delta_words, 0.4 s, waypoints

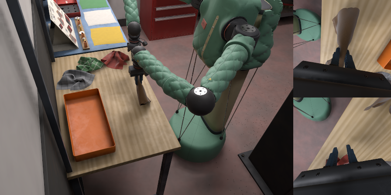R -26 1048 1374, 4 99 -13, -38 -11 -92, 28. L 6 1039 1131, 1 100 0, -95 1 -31, 16. Base. Camera 2011, 4 72 70, 100 -5 0

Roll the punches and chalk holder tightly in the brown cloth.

R right 0 tipaway 0 L left 7 up 7 near 41 tipaway 1 tipright 3 close 16 B500500500
